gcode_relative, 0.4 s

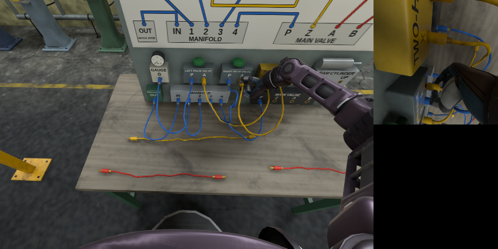R 631 -198 986, 56 79 -23, -17 -17 -97, 3, tips 11 27 90, 15 48 93, 5 38 53, -8 36 47, -19 35 43. Base. Head 2 56. Camera 118 0 1445, 56 2 -83, 3 -100 0

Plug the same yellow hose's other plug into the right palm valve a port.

G91 G1 X5.1 Y-0.6 Z0.7 A0.0 B2.0 C-0.2 S0.0
